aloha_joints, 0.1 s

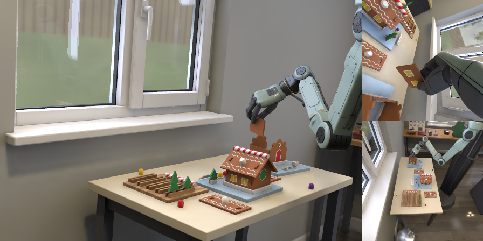R joints 75 18 111 47 -100 -96, 371 -470 213, 32 -48 -81, 86 51 4, 2, tips 19 45 148, 30 65 150, 8 65 149, -13 51 67. Torso joints 688. Base. Camera 524 1464 501, 8 -98 -17, -99 -9 8
[1.304, 0.306, 1.931, 0.827, -1.737, -1.675, 0.01, 0.019, 0.045, 0.148, 0.030, 0.065, 0.150, 0.008, 0.065, 0.149, -0.013, 0.051, 0.067, 0.688, 0.000, 0.000, 0.000]

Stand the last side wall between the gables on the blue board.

[1.401, 0.430, 1.741, 0.921, -1.830, -1.843, 0.00, 0.021, 0.059, 0.144, 0.029, 0.057, 0.147, 0.008, 0.059, 0.146, -0.013, 0.051, 0.068, 0.688, 0.000, 0.000, 0.000]
